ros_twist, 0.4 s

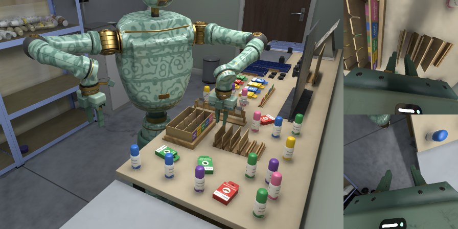R 410 -369 187, 0 1 -100, 86 52 0, 51. L 471 147 104, -1 0 -100, 80 60 -1, 22. Base. Camera 1355 -420 697, -82 31 -48, 37 93 -2

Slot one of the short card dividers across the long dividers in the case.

right_twist: {linear: {x: 0.000, y: 0.000, z: 0.000}, angular: {x: 0.00, y: 0.00, z: 0.00}}
right_gripper: {position: 0.051}
left_twist: {linear: {x: 0.003, y: -0.003, z: -0.052}, angular: {x: 0.00, y: 0.01, z: 0.02}}
left_gripper: {position: 0.022}
cmd_vel: {linear: {x: 0.000, y: 0.000}, angular: {z: 0.000}}
